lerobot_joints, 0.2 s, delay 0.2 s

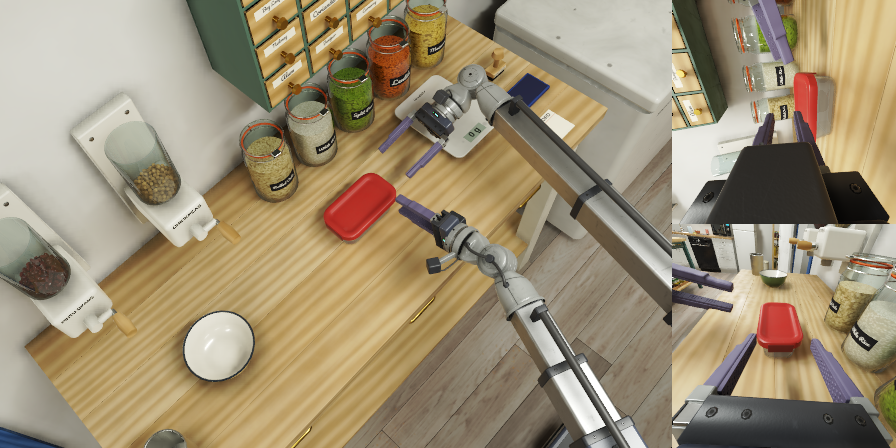R joints 14 234 238 70 -97 88, 922 -154 106, 10 94 -34, 99 -11 0, 80. L joints -23 95 95 -59 -27 -28, 824 -63 130, 97 0 -23, -23 0 -97, 28. Torso joints 597. Camera 396 427 1262, 39 -28 -88, -71 -70 -9
{"right_j1.pos": 13.7, "right_j2.pos": 233.9, "right_j3.pos": 237.7, "right_j4.pos": 70.2, "right_j5.pos": -97.0, "right_j6.pos": 87.6, "right_grip.pos": 100, "left_j1.pos": -23.3, "left_j2.pos": 94.7, "left_j3.pos": 94.7, "left_j4.pos": -59.0, "left_j5.pos": -26.9, "left_j6.pos": -28.0, "left_grip.pos": 35, "t1.pos": 596.9}

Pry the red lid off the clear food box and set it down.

{"right_j1.pos": 13.6, "right_j2.pos": 233.6, "right_j3.pos": 237.5, "right_j4.pos": 69.7, "right_j5.pos": -96.9, "right_j6.pos": 87.5, "right_grip.pos": 100, "left_j1.pos": -23.3, "left_j2.pos": 94.7, "left_j3.pos": 94.7, "left_j4.pos": -58.3, "left_j5.pos": -27.0, "left_j6.pos": -28.7, "left_grip.pos": 35, "t1.pos": 555.5}
